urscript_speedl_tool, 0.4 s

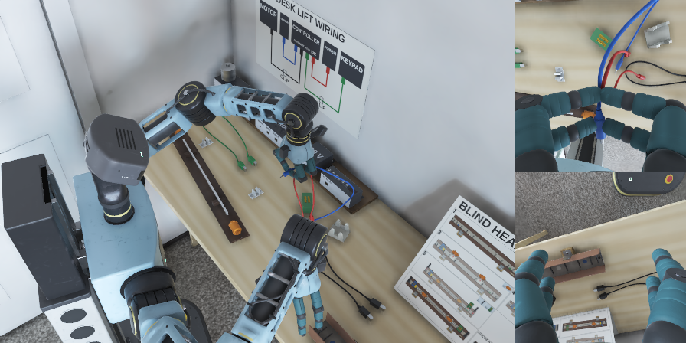R 82 943 532, 0 100 0, -37 0 93, 112, tips 19 -66 131, 19 66 131, -19 66 131, -19 -66 131. L 97 950 910, 0 100 9, 57 7 -82, 0, tips 19 7 108, 19 -5 109, -19 -11 108, -19 10 106. Base. Camera 1142, 0 72 69, 100 0 0

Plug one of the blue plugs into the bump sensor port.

speedl(in_tool([0.000, 0.000, 0.000, 0.00, 0.00, 0.00]), a=5) # right
rq_move(0) # right
set_thumb([0.000, 0.000, 0.000]) # right
set_index([0.000, 0.000, 0.000]) # right
set_middle([0.000, 0.000, 0.000]) # right
set_ring([0.000, 0.000, 0.000]) # right
speedl(in_tool([0.023, -0.073, -0.014, -0.01, -0.06, -1.19]), a=5) # left
rq_move(255) # left
set_thumb([0.000, 0.000, 0.000]) # left
set_index([0.000, 0.000, 0.000]) # left
set_middle([0.000, 0.000, 0.000]) # left
set_ring([0.000, 0.000, 0.000]) # left
set_base([0.000, 0.000, 0.000])
